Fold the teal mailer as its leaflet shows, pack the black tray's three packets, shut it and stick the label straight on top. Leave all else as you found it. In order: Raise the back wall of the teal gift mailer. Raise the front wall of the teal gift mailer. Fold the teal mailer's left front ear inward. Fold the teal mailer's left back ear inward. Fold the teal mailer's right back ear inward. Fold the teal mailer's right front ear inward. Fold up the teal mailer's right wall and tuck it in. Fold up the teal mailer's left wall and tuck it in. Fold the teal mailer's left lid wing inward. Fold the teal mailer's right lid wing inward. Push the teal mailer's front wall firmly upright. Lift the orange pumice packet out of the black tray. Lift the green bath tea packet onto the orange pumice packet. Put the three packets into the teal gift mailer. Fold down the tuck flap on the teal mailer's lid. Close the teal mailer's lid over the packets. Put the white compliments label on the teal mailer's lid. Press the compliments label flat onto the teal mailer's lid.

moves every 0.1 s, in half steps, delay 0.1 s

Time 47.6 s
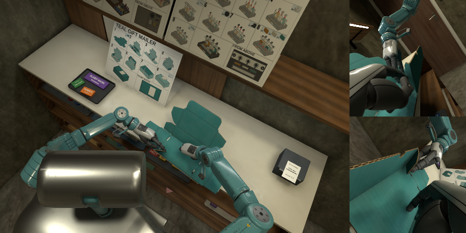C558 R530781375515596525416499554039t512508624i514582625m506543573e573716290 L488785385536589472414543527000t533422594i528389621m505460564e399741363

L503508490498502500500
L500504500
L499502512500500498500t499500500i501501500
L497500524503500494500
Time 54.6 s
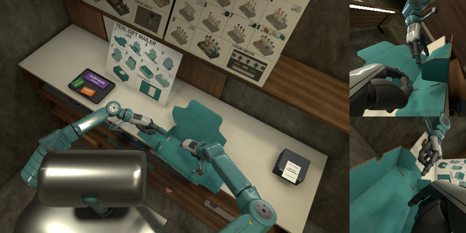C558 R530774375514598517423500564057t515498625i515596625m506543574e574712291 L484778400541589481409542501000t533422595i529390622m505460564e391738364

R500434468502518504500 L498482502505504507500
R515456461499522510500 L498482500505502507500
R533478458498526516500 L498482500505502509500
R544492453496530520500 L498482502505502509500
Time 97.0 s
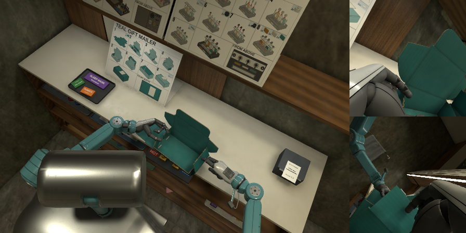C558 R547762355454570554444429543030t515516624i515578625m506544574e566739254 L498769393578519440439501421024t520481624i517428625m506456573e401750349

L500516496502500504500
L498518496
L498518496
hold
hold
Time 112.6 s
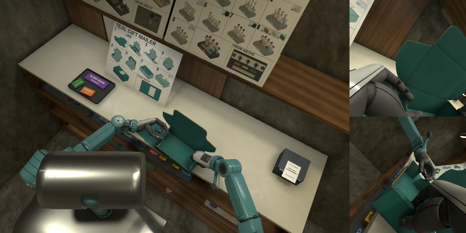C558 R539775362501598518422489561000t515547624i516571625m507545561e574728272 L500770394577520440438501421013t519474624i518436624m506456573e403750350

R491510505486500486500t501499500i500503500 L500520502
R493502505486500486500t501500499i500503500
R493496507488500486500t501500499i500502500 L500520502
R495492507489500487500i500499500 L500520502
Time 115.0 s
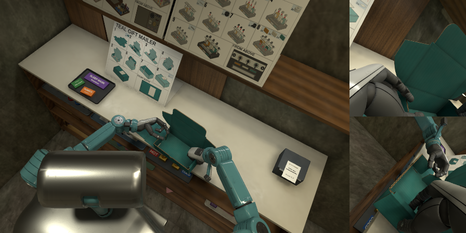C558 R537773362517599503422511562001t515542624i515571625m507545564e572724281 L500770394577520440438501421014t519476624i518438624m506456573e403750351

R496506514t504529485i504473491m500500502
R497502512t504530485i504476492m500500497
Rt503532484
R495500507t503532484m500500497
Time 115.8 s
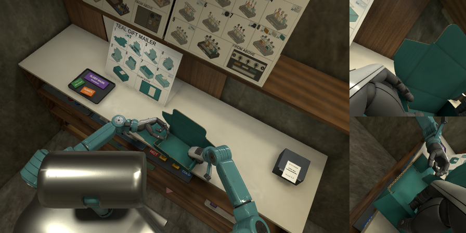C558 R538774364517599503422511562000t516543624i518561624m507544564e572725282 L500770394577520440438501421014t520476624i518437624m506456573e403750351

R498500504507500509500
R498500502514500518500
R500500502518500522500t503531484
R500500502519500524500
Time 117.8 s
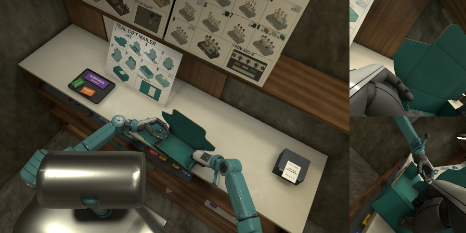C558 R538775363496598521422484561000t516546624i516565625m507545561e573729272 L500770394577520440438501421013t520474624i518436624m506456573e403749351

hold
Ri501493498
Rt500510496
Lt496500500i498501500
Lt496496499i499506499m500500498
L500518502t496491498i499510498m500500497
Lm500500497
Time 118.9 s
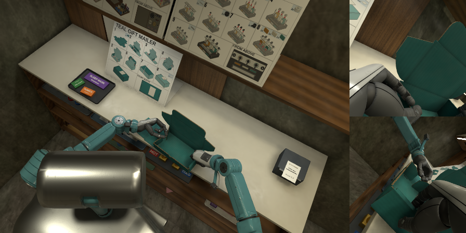C558 R538775363496598521422484561000t516545624i516565624m507545561e573729271 L500771394577520440438500421000t521465622i517446622m506456569e403750351

Lt495506501i498491502
L502510504t495506502i498490503m500499500
Lm500500502
Lt495506502i498490503m500500503
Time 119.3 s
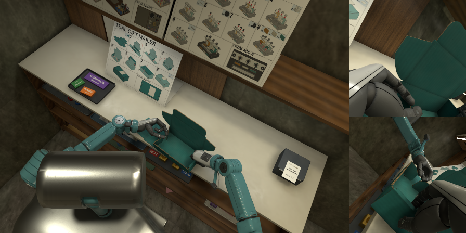C558 R538775363496598521422484561000t516545624i516565624m507545561e573729271 L500771394577520439438500421001t520467623i517445622m506456566e404750351

Li498490502m500501504
hold
Lm500500503
hold
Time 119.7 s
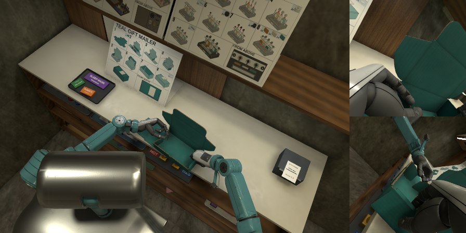C558 R538775363496598521422484561000t516546624i516565624m507545561e573729271 L501771394577520439438500421002t520468624i517444623m506457571e404750351

R502518500 L497510506i498490503
R502508498 L497506506t496506501m500500501
R502504498496498498500
R502500498 L496504504
R502498498498496498500 L492504497500496502500
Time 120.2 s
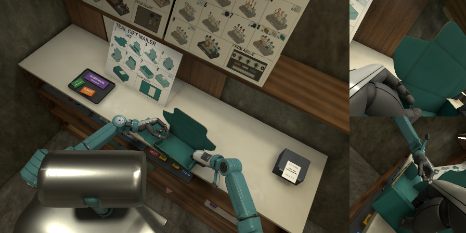C558 R538775363497598520422485561000t516546623i516566625m507545562e573729272 L501771394577520439438500422004t519469624i517443623m506457572e404750351

R504498496498496500500 L491506491500492502500
R505500493500494500500 L492508485500492502500
R507500491500492500500 L492508483500492502500
R507500491500492500500 L490508481500492502500m500500501
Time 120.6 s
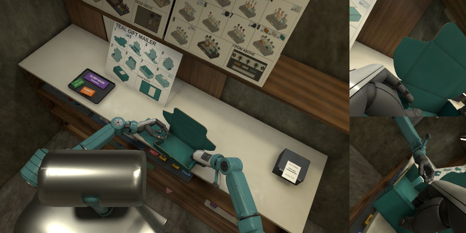C558 R538774362497598519420486558000t516547623i516567625m507545562e573728272 L500770393579520442441500419008t519470624i516438625m506457573e401750348

R509500491500492500500t500507497 L490508481500492502500
R509500491500492500500 L490508481500492500500
R509500491500492500500 L490508481500492500500
L493508487
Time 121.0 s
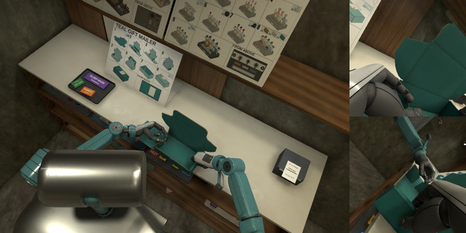C558 R540774360495598519417486553000t516547623i515567625m507545562e574728271 L499770389582520447446500416007t519469624i516438625m506457573e397751343

hold
hold
Rt500505498i501493498 L498488498
Rt500502499i500498499 L496468498502500502500t495507501i499494501
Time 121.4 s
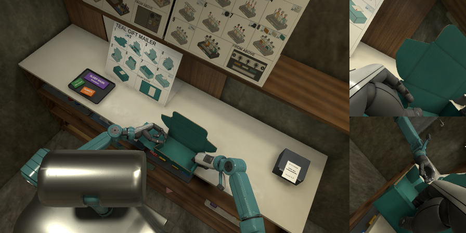C558 R540774360495598518415486551000t516547623i515567625m507545562e574727271 L498770388584520449448500415007t520469624i516437625m506457573e396752341

Rt500499500i500501500 L494462497506502501500t497509500i499491500
Rt500499500i500502500 L488472497512504499500t499510500i500490500m500500501
R500500500t500499500i500502500 L480482496522506501500i500492500
R500496500498500498500t500498500i500503500 L472488495530508500500
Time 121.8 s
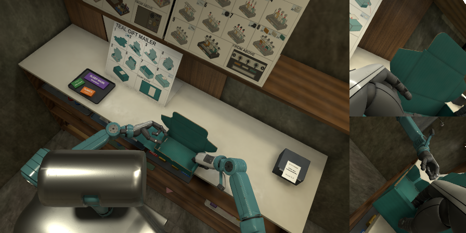C558 R540774360495598518415486552000t516545624i515568625m507545562e574727271 L497764388583523449447503415021t515478624i515428625m506457574e392750343

R498490500496502496500t500492500i500506500m500500502e507488505 L467490492536510500500
R498486500496502496500t500480501i500512501m500499506 L465492492538510501500
R500478502497504494500t500475501i500514501m500499508 L465490492538510501500
R498472502495504491500t500479501i500509501m500498508 L465492492538510501500
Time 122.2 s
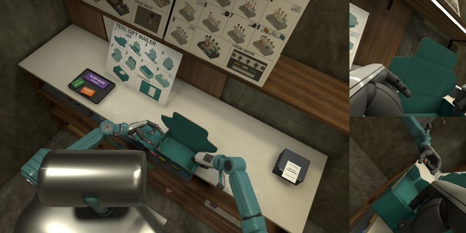C558 R540772360497599517416489553007t516538624i515575625m507544564e575725272 L490762386579536451442523422027t515483625i515424626m506457574e387749341

R494466503493506489500t499488500i500503500m499500506 L467494490538510501500
R489464505493506489500i500498500 L467498490536510500500
R485468508495508491500i500496500m500501502 L469504492536510500500
R478478514497512494500t500499500i500496500m500500501 L473510493538512501500
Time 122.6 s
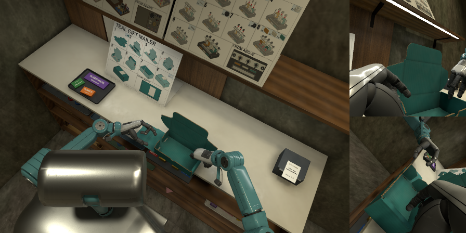C558 R539766360505599513417497556030t515518625i515583626m506543573e577722274 L483762385576549457437543436027t515483625i515424626m506457574e383748338

R463490526503518492500t500499500i500495500 L475518491538512501500
R449498538505526493500 L477526491538510501500
R442502544507530493500 L479532493536510500500
R442504544509532493500 L481534494536510500500
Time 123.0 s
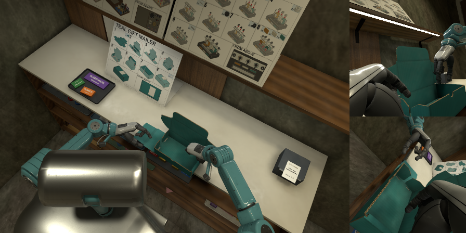C558 R533763365512599512425501566029t515517625i515578626m506544574e574723280 L477765383573560467432558455027t515483625i515424626m506457574e382749335

R454506533507526495500 L481536492538510501500
R469512523504516496500 L479536491538510501500
R485530510502508496500 L481536492538510501500
R494546503 L481536494538510501500
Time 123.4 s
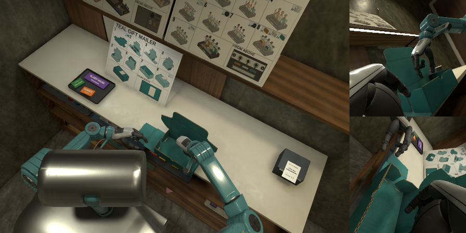C558 R523764372518597513438501579029t515517625i515577626m506543574e567727287 L473773382571567479430567477027t515483625i515424626m506457574e382750331

R498554500 L481536494538510501500
R500556500 L481534494538510501500
R500550500 L485528494532508502500
R500542500 L489522495524506501500
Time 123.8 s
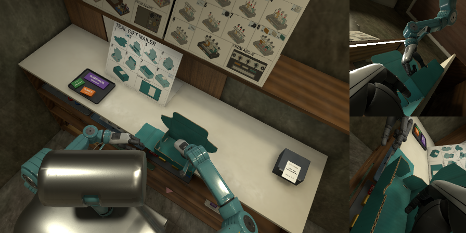C558 R522775373519597514439501580029t515517625i515577626m506543574e564731286 L469780381570571493429571502027t515483625i515424626m506457574e383751329

R500534500 L492514497514504502500
R500530500 L496506500508502501500
R500522498 L498502500
Ri500502500
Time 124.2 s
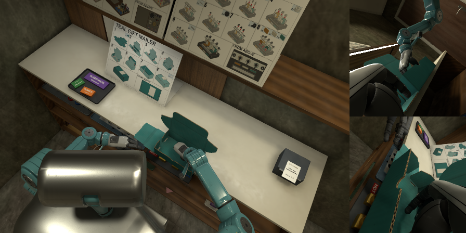C558 R522781373519597515439500579028t515516624i515575625m506543574e562733285 L467784381570572500429569513027t515483625i515424626m506457574e383751327

hold
Ri500503500
hold
Rt502501500i501504500 L502514500500494496500
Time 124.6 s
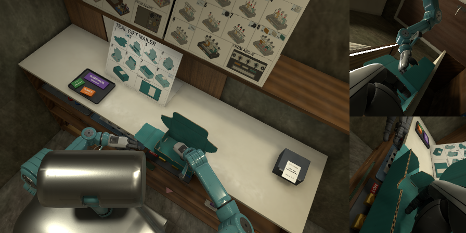C558 R522781373519597515439500580029t514516624i515575625m506543574e562733285 L467784381570572500429569513027t515483625i515424626m506457574e383751327

L506536501499480488500
Ri501504501 L510550499498472482500
Ri501504501 L510550499498472482500
Ri501504501 L512540503500476486500e536512472
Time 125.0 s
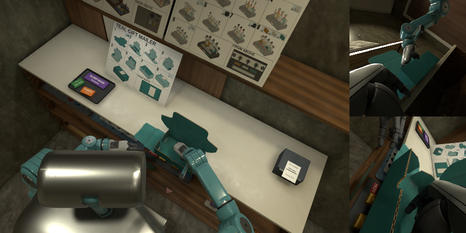C558 R522781373520597515439500580029t514516624i515576625m506543574e562733285 L468791381575565510435576503027t515483625i515424626m506457574e388753321

Ri501505501 L517526510499482490500e523506489
Rt502501501 L520514518500486496500e512504503
L521506523500490500500e509502511
Ri501506501 L518498520500494500500e507502511
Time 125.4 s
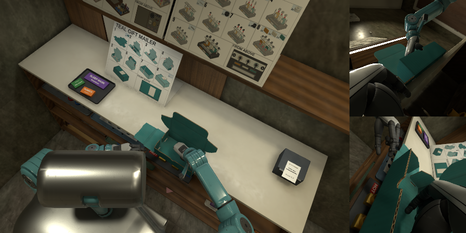C558 R522781373519597515439500580028t515516624i515576625m506543574e562733285 L472795383578560520440580495027t515483625i515424626m506457574e394755318

L512490516500496500500
L509480511500500500500
R502520496498500502500t503500500 L505468513498504500500e496498504
L502452516500510502500i499497500
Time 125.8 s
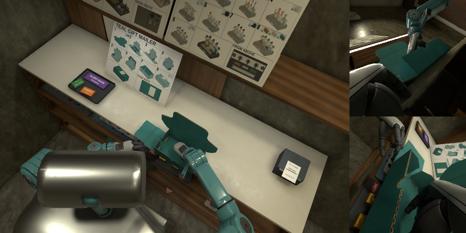C558 R522781373519597515440500580028t515517625i515577625m506543574e562733285 L474792386577560521440580494027t515483625i516426626m506457574e394755319

Ri501505501 L499440522500518504500
L503434529499524506500
L507438527499528508500i499495500
Rt503499500 L513446524501532508500
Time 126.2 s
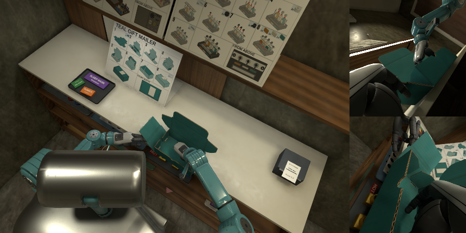C558 R522781373519597515440499580028t515517624i515577626m506543574e562733285 L474781390577562510437578502027t515483625i515425626m506457574e390754327

L521454523501534506500i500497499
Ri501505500 L528460521499536506500
L532462520501538508500
Rt503499501 L537462514501538508500i500499500
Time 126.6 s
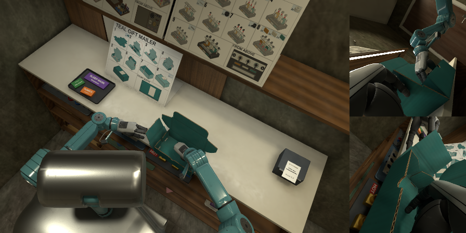C558 R522781373519597515439499580028t515517624i515577626m506543574e562733285 L478771393574566491436574519028t515483625i515423625m506457574e391749344

Rt503498501 L545466509501536506500
L548472506502532504500
L546478501502526504500i500499501
Ri500504500 L543486493502516502500
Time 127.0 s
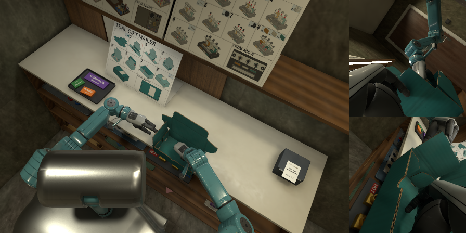C558 R522781373519597515440500580029t515517624i515578625m506543574e562733285 L487764394567569475440571536028t515483625i515423625m506457574e401744359

L540496483502508502500i500500501
L539508478504502504500
Rt503497500 L537518476505500509500
Ri501503500 L533522480510500515500i500497500
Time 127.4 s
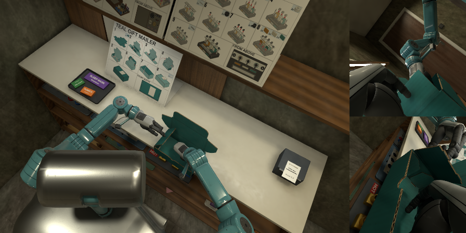C558 R522781373519597515440500580029t515517624i515578625m506543574e562733285 L495764391564572472440569540027t515483625i515425626m506457574e408743362

Rt504497500 L524522485515500524500i500497500
Ri501503501 L515518492519500528500e490488515
L511516495521500529500
Rt502499501i500501501 L508512497521500529500
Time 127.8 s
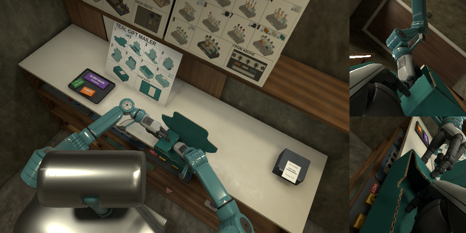C558 R522781373519597515439500580029t515516624i515578625m506543574e562733285 L499768388551584481430553547029t515483625i515422625m506457574e408742363

Rt501505500i500496500m500500499 L509510495517500526500
Rt501509499i501492499m500500497 L508508497517500526500
Rt501507499i501493499 L508510497519500530500i500501500
Rt501505500i501495500m500500497 L508512497522500533500
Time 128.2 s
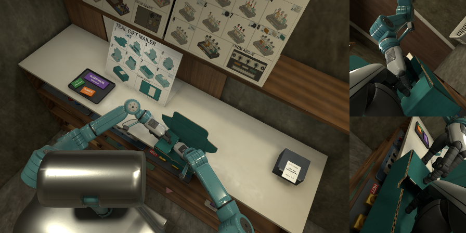C558 R522781373519597515439499580027t514518624i514577625m506543572e562733285 L500771387533594493421531553029t515483625i515422625m506457574e408740367

Rt502501500i501497500m500500497 L509514495522500533500
R505520495i501499500 L509514495520500533500i500501500
Rt502499500m500500499 L508516497520500533500
Rt502498501i501500500m500500501 L506514499517500524500
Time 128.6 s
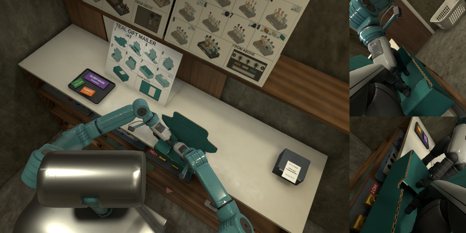C558 R522781373519597515439499580025t514520624i515576625m506544569e562733285 L500773387510599509417503556028t515483625i515423625m506457574e412736371

Rm500500502 L502508500509500513500i500501500
Rm500500502
Rm500500502 L500502502500500500500
Rm500500502
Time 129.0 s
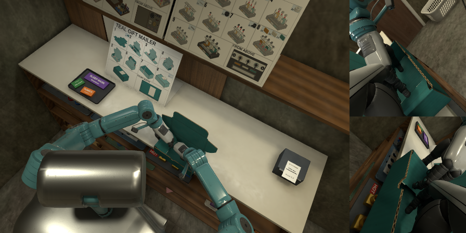C558 R522781373519597515440500580024t514520624i515576625m506543571e562733285 L500774387501599515417493556028t515483625i515424625m506457574e416735372

Lt500497500
Rt501497500 L500502504t500495500
Ri500500501m500500501 L497502506t500495500
L495502505500502500500t500499500
L493502505t500495499i501508499m500500499
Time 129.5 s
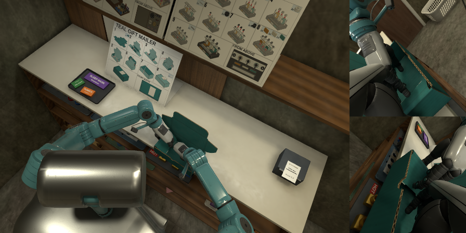C558 R522781373519597515439499580025t514520624i515576625m506543572e562733285 L500774387502599515417493556025t515480625i515423625m506457574e415735372

Ri501501500 L493502507t500495499m500500498
Rt502497501 L493500507t500495499m500500497
L495500509t500496499i501507499m500500497
L495500509i501507499
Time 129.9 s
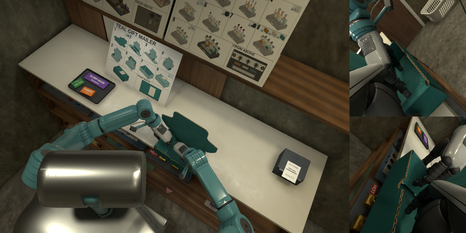C558 R522781373518597516439499579025t513520623i515576625m506543573e562734285 L499774388502599515418494557019t515475624i515426625m506456573e414734372

L493500509500502502500t500498500
L493500507t500498500
L495500505i500506499
hold
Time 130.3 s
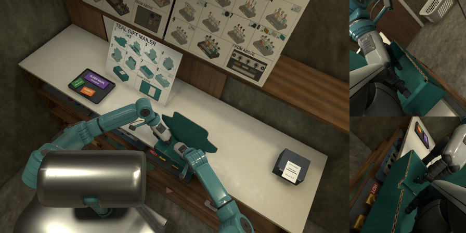C558 R522781373519597515439499580025t513520624i515576625m506543573e562733285 L498774389502599514419493558016t516473623i516427625m506456571e414734373

Lt500499500i500507499
R500502502500500500500 L502502502t500499500
hold
L500500502t500498500
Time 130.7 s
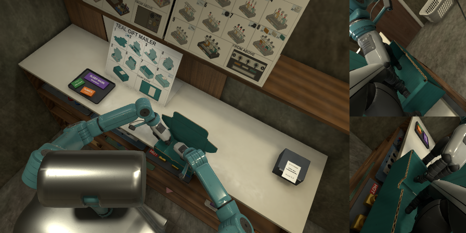C558 R522781373519597515440499580025t514520624i515576625m506543573e562733285 L497774389502599514419493558014t516471623i515429625m506457571e414734373

R502502498 Li501505500
hold
Rt501497500i500501500m500500501 Lt500498500i501506500
R502506498 Lt500497500
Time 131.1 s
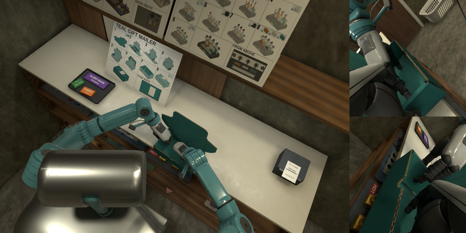C558 R522781374519597515439499580026t515519624i515576625m506543573e562733285 L498774389502599514419493558012t516470623i516431625m506457571e414734373

R504512496t501496500m500500501 L496500504500500498500i500506499
R505518495498500500500 L493500505502500498500t500495499i500507498
R505520495t501496501 L495500505i501508498m500500499
Rt501495501
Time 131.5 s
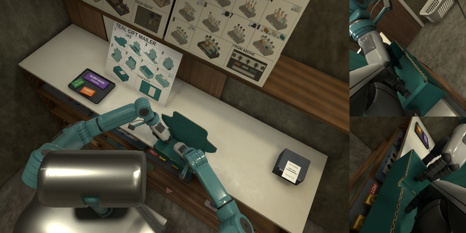C558 R522781374519597515439499580027t514519624i515578625m506543574e562734285 L497774389503599515418493558009t516468624i515432625m506457571e413734373

Li501507499
Rt502494501
Lt500497499i500508498
Rt502493502 Lt500495499i501509498
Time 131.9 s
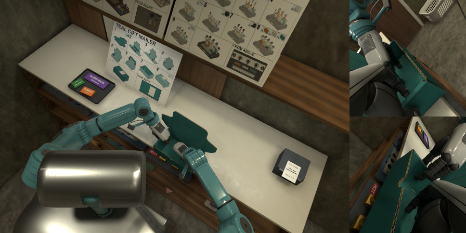C558 R522781373519597515439499580027t514519624i515578625m506543574e562734285 L497774390502599515418493557006t516466623i516434625m507457570e413734373

Lt500494499i501510498m500500499
Ri500500501 L500500504i501511497
Rt503492501 L495502505500502500500t501493498i502513497
L493502507t501491497i502514496m500499499
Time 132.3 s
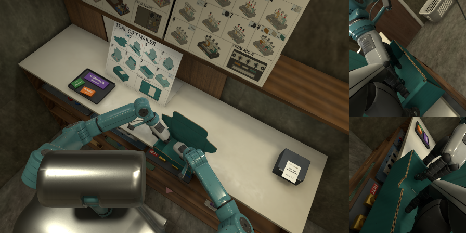C558 R521781373519597515439500580027t514519625i515577625m506543574e562733285 L496774390503599515418493558004t516465623i515435625m507457569e413734373

Rt504491500 Lt501490497i502515496
Li502517495
Lt501490497i503519494m500500499
Rt504491500i500500499 L497502506498500500500t501489496
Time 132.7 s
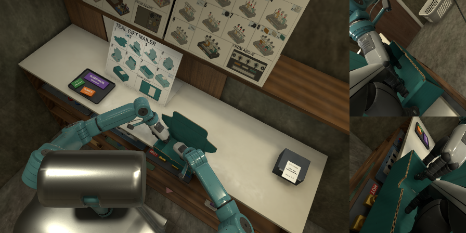C558 R521781374519597515439499579028t514517625i515577626m506543574e562733285 L496774390503599515419494558003t516463623i515434625m507456568e412734373

Rt504492500 L497502506496500496500i503521493m500500499
Ri500500499 L495502507493500489500t501488496i503522493m500500499
Rt504495501 L493502507488500484500t501487495i504522492m500500499
Rt504498500 L493502507486498480500t501486495i504523492m500500499
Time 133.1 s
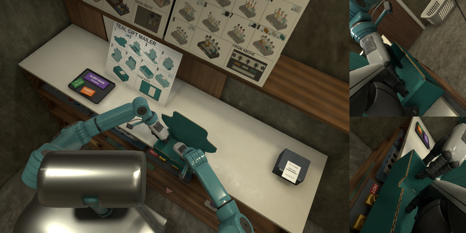C558 R522781373519597515439500579033t515512624i515578625m506543574e562733285 L496774390507599512419499559003t516463623i515435625m507456567e411734373

Rt504500501 L493502507484498478500t502486494i504524491m500500499
Rt504502501i500499501 L493502507484500478500t502485494i504525490m500500499
Rt504503501 L495500507484500478500i504526490m500500499
Rt504504501 L495500507486500480500t502485494i505527489m500499498
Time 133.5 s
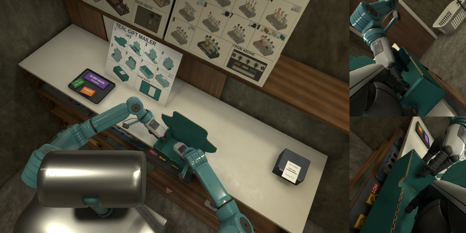C558 R522781373519597515439500579035t515510624i515578625m506543574e562733285 L496774390522598501420517558001t515461622i515434626m507456566e408737370

Rt504505500 L497500506488500482500t502484494i505528488
Rt504506500 Lt503484493i505529487
Rt504507500 L498500502496500496500t502483493i502530486
Rt504508499
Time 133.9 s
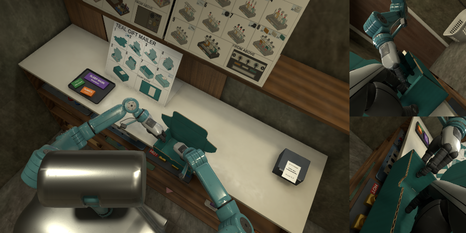C558 R522781373519597515439500579035t515511625i515578626m506543574e562733285 L495774391532594494423530556001t516460622i517435626m507455564e407738368

Rt504509499
Rt504510499
R504520498 Lt503482493i505526489m500500499
Rt503509500i501498500 Lt503482492
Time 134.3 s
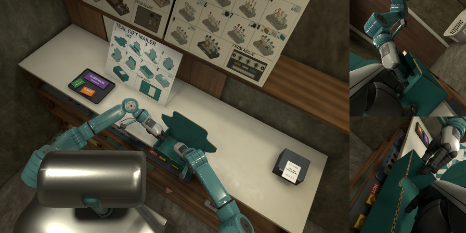C558 R522781373519597515439500579032t516513624i515578626m506543574e562733285 L495774391533594494423530556000t516459621i516441624m507455564e407738368

Rt503508500 L502500502500500502500t503484494i504522491
L502502500507500511500t502488496i503518493
Rt502505500 L502506498514500520500t502491497i503516494
Ri500498500 L502512498514500520500t501494498i501514495
